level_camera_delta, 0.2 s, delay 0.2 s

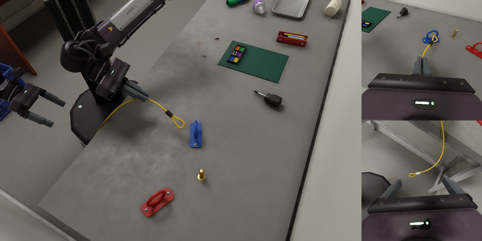R -460 648 493, 76 64 -15, 8 -32 -95, 110. L -134 535 459, 80 56 -21, -26 0 -97, 3. Camera 1419, -4 82 57, 100 5 0

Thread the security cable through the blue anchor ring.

R500500500 L504511500500491500497
